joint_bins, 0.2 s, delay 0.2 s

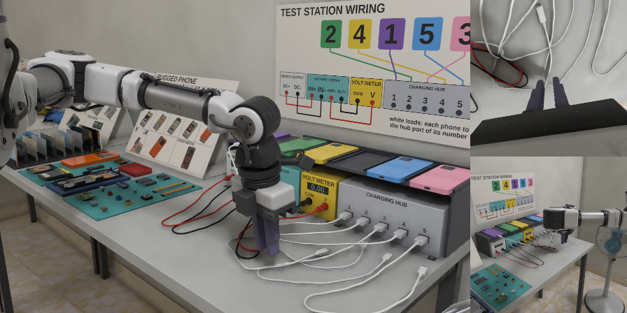R joints -36 92 99 125 -80 -79 -66, 619 -184 52, 12 -5 -99, -42 -91 -1, 18. Torso joints 637. Camera -11 -479 407, 84 47 -27, 49 -87 -1

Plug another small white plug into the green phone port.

138 129 126 106 126 131 141 41 123
